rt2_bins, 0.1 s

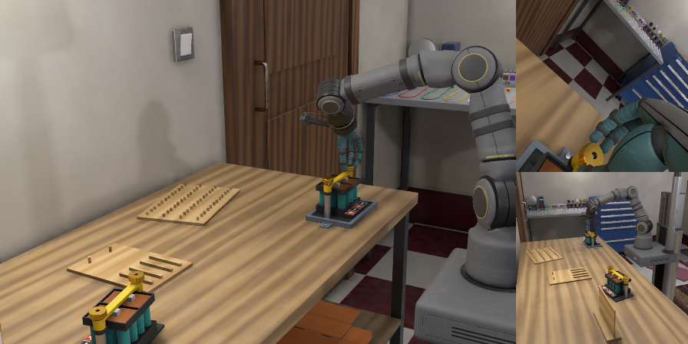R 452 -152 104, 0 0 -100, -13 -99 0, 24, tips 13 20 105, 20 58 105, 5 57 104. Base. Camera -134 1259 573, 49 -82 -30, -86 -51 -3

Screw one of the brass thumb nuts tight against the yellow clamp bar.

0 127 128 128 127 128 164 166 128 128 128 128 128 128 128 127 128 128 128 128
